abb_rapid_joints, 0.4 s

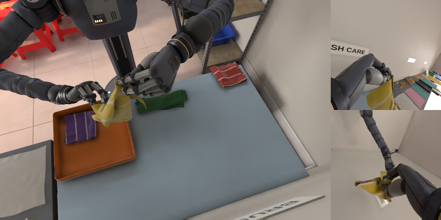R joints 70 57 -89 116 -100 -33 124, 559 -71 309, 88 48 -5, -30 63 72, 0, tips 15 40 123, 24 53 125, 6 53 124, -10 43 56, -22 42 51. L joints 91 38 -67 84 115 -29 35, 638 19 498, -3 -94 -34, -91 17 -38, 0, tips 14 -39 125, 24 -50 126, 5 -50 127, -10 -43 56, -22 -42 51. Torso joints 658. Base. Camera 900 45 847, -44 11 -89, 30 95 -3
T_ROB_R: MoveAbsJ [69.7,57.3,-88.7,115.5,-100.1,-32.8,123.8], vmax, fine, tool0;
T_ROB_R: g_MoveTo 0.0;
T_ROB_R: Set_thumb [15.3,40.0,122.9];
T_ROB_R: Set_index [23.6,53.1,124.5];
T_ROB_R: Set_middle [5.6,52.9,124.4];
T_ROB_R: Set_ring [-10.1,42.7,55.7];
T_ROB_R: Set_little [-21.9,41.9,50.7];
T_ROB_L: MoveAbsJ [90.8,37.8,-66.8,83.8,114.7,-29.2,35.0], vmax, fine, tool0;
T_ROB_L: g_MoveTo 0.0;
T_ROB_L: Set_thumb [14.1,-39.0,125.2];
T_ROB_L: Set_index [24.2,-49.7,125.6];
T_ROB_L: Set_middle [5.0,-50.2,126.6];
T_ROB_L: Set_ring [-10.1,-42.6,55.6];
T_ROB_L: Set_little [-21.9,-41.6,50.8];
Set_torso [657.8];
Set_base [0.0,0.0,0.0];

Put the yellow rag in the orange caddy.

T_ROB_R: MoveAbsJ [67.7,59.5,-82.7,123.0,-72.6,-33.1,111.2], vmax, fine, tool0;
T_ROB_R: g_MoveTo 0.5;
T_ROB_R: Set_thumb [16.4,50.1,119.0];
T_ROB_R: Set_index [22.3,47.7,122.5];
T_ROB_R: Set_middle [5.9,48.4,122.3];
T_ROB_R: Set_ring [-10.2,42.9,55.5];
T_ROB_R: Set_little [-21.1,41.1,51.5];
T_ROB_L: MoveAbsJ [101.3,41.0,-84.6,89.9,94.4,-15.7,63.5], vmax, fine, tool0;
T_ROB_L: Set_thumb [16.6,-57.9,118.6];
T_ROB_L: Set_index [21.4,-42.1,122.3];
T_ROB_L: Set_middle [5.0,-40.5,121.3];
T_ROB_L: Set_ring [-10.6,-42.3,56.0];
T_ROB_L: Set_little [-21.4,-41.7,51.1];
Set_torso [655.5];
